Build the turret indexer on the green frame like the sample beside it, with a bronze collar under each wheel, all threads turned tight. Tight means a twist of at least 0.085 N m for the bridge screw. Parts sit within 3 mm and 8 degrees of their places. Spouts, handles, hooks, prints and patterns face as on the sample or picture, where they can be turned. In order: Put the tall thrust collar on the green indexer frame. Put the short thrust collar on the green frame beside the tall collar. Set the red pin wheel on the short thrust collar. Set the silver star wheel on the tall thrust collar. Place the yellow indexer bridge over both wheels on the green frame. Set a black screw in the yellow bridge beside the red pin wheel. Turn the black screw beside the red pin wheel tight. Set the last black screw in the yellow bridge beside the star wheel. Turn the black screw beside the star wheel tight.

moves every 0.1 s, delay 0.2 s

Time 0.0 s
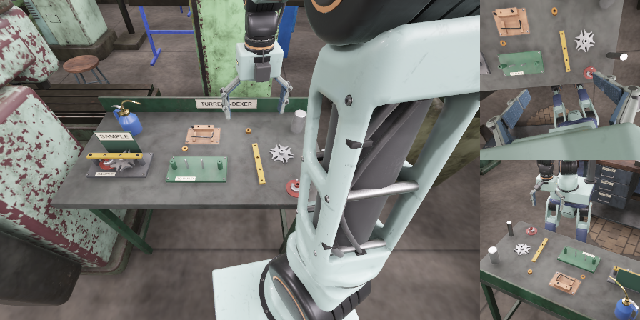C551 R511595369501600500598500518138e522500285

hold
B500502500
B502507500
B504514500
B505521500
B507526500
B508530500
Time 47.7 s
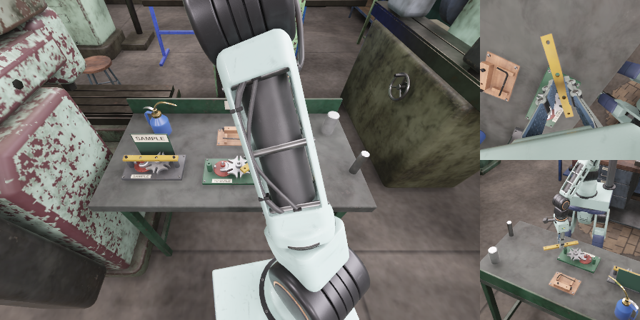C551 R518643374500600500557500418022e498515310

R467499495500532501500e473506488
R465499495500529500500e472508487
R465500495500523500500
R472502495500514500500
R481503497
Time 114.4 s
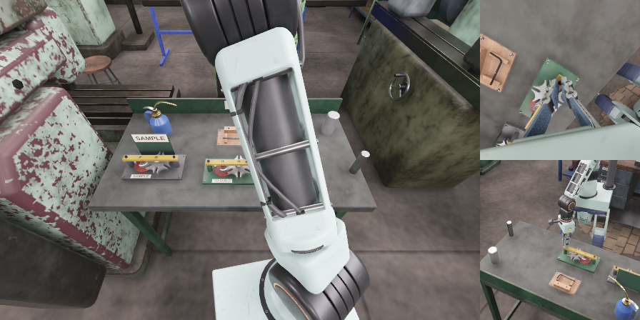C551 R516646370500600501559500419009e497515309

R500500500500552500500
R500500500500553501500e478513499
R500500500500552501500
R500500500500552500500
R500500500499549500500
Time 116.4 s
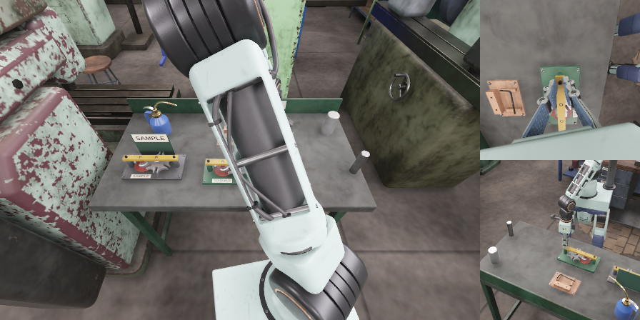C551 R516645370500600500542500409017e497515309

R500500500500448499500
R500499500500448499500
R500499500500447500500
R500500500500448500500e514497502
R500500500500448500500
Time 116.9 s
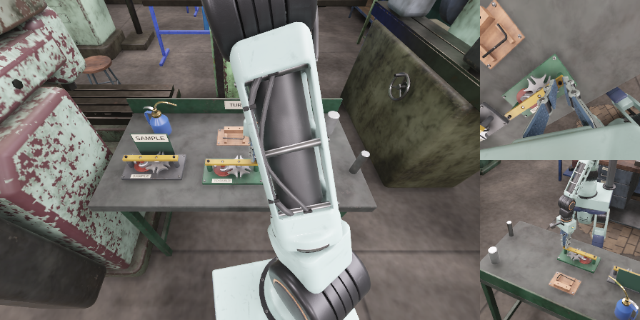C551 R516645370500600500599500483017e507512310

R500500500500448500500
R501500500500447500500
R500500500500448500500
R500500500500448500500
R500500500500448500500
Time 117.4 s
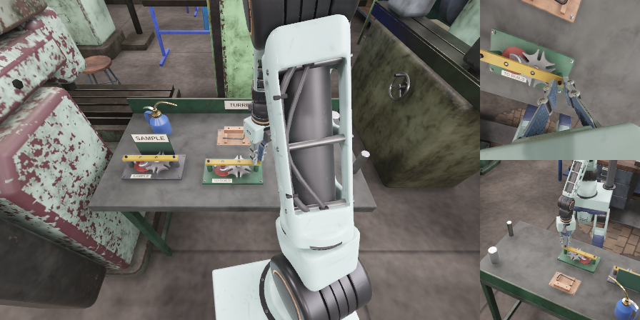C551 R516645370499600500569501573017e515511311

R500500500500448500500e510499501
R500500500500448500500
R500500499500448500500
R500500500501448500500
R500500500501447500500
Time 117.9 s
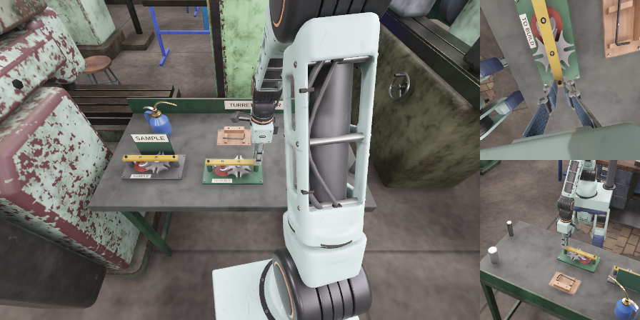C551 R517645370500600499478501598017e522510312

R500500500500448500500
R500500500500452500500
R500500500500469500500
hold
hold
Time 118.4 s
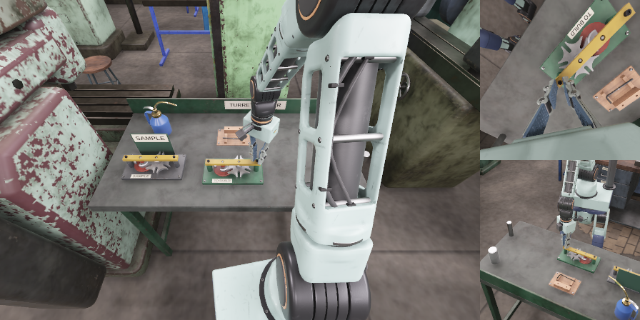C551 R516645370500600500409500541017e529510313

hold
R500500500500508500483
R500500500500518500500
R500500500500533500500
R500500500500545500500e486500498
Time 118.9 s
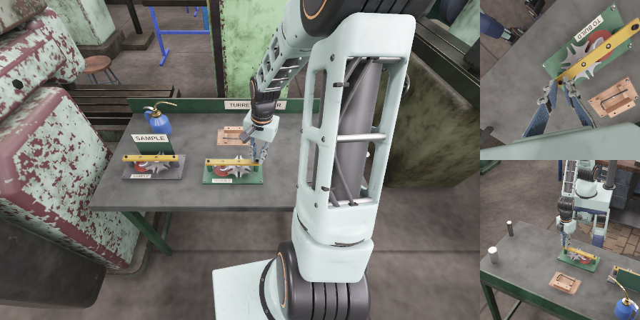C551 R516645370500600499411501545012e528510313

R500501500500551500500
R500500500500552500500
R500501500500552500500
R500501500500551501500
R500501500500552501500
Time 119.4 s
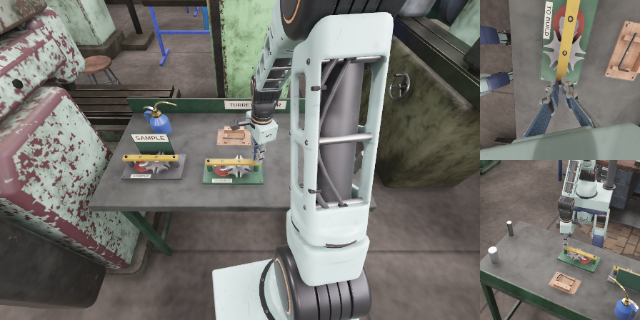C551 R516645370500600500477500597009e521510312

R500501500500553500500e484501499
R500501500499552500500
R500501500499552500500
R500501500500553500500
R500501500500552501500
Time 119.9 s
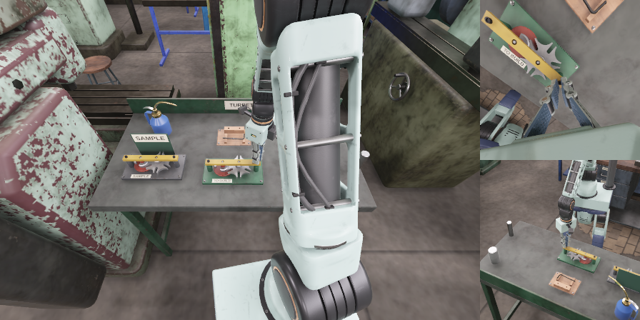C551 R517645370500600500568500573009e514511311

R500501500500551501500e483504499
R500501500500553501500
R500501501499552501500
R500501501499552501500
R500501501500552500500
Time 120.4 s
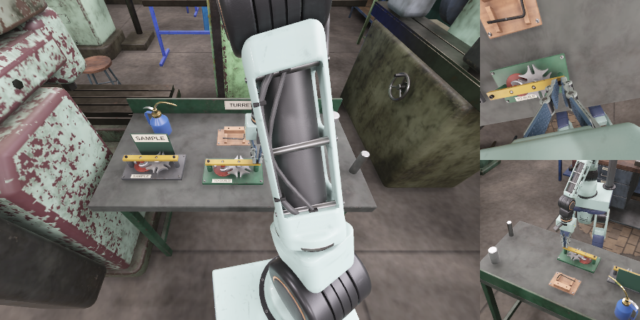C551 R517645370500600501599500484009e505513310

R500501500500552500500
R500501500500552500500
R500501500500552500500e478509499
R500501500500552500500
R501501500500552500500
